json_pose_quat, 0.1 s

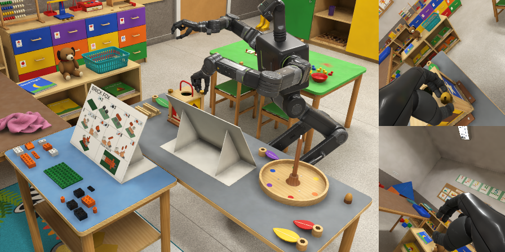R 514 -374 1070, 73 -22 -64, 61 -19 77, 26, tips 15 26 124, 24 67 126, 6 67 126, -10 41 66, -21 40 60. L 498 49 908, 0 -1 -100, -29 96 -1, 24, tips 21 -27 124, 24 -69 125, 5 -64 124, -10 -43 56, -22 -42 51. Base. Camera 1138 1837 1812, -27 -82 -51, -95 30 2
{"right": {"position": [0.514, -0.374, 1.070], "rotation": [0.339, 0.729, 0.539, 0.252], "gripper": 0.026, "thumb": [0.015, 0.026, 0.124], "index": [0.024, 0.067, 0.126], "middle": [0.006, 0.067, 0.126], "ring": [-0.010, 0.041, 0.066], "little": [-0.021, 0.040, 0.060]}, "left": {"position": [0.498, 0.049, 0.908], "rotation": [0.000, -0.147, 0.989, -0.003], "gripper": 0.024, "thumb": [0.021, -0.027, 0.124], "index": [0.024, -0.069, 0.125], "middle": [0.005, -0.064, 0.124], "ring": [-0.010, -0.043, 0.056], "little": [-0.022, -0.042, 0.051]}, "base": [0.000, 0.000, 0.000]}

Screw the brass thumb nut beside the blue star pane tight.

{"right": {"thumb": [0.015, 0.026, 0.125], "little": [-0.022, 0.039, 0.059]}, "left": {"gripper": 0.026, "thumb": [0.019, -0.026, 0.124], "index": [0.024, -0.067, 0.125], "middle": [0.005, -0.067, 0.125], "ring": [-0.010, -0.042, 0.059], "little": [-0.022, -0.041, 0.052]}}
